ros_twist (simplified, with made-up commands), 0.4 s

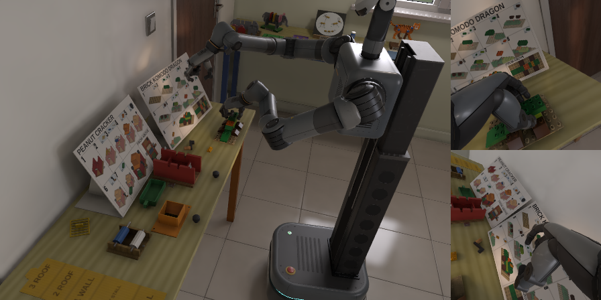R 661 -178 252, 0 0 -100, 91 41 0, 28, tips 18 15 108, 27 77 109, 6 44 75, -13 40 67. L 505 -237 65, -3 -24 -97, -98 19 -1, 38, tips 16 -18 124, 26 -73 125, 6 -73 124, -13 -42 62. Camera 424 1286 977, 5 -81 -59, -99 -12 7

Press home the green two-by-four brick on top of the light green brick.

right_twist: {linear: {x: 0.000, y: 0.000, z: 0.000}, angular: {x: 0.00, y: 0.00, z: 0.00}}
right_gripper: {position: 0.029}
right_thumb: {thumb_x: 0.000, thumb_y: 0.000, thumb_z: 0.000}
right_index: {index_x: 0.000, index_y: 0.000, index_z: 0.000}
right_middle: {middle_x: 0.000, middle_y: 0.000, middle_z: 0.000}
right_ring: {ring_x: 0.000, ring_y: 0.000, ring_z: 0.000}
left_twist: {linear: {x: -0.009, y: -0.003, z: 0.053}, angular: {x: 0.05, y: 0.00, z: 0.00}}
left_gripper: {position: 0.024}
left_thumb: {thumb_x: 0.000, thumb_y: -0.026, thumb_z: 0.000}
left_index: {index_x: -0.004, index_y: 0.023, index_z: 0.000}
left_middle: {middle_x: 0.000, middle_y: 0.020, middle_z: 0.000}
left_ring: {ring_x: 0.001, ring_y: 0.003, ring_z: 0.008}
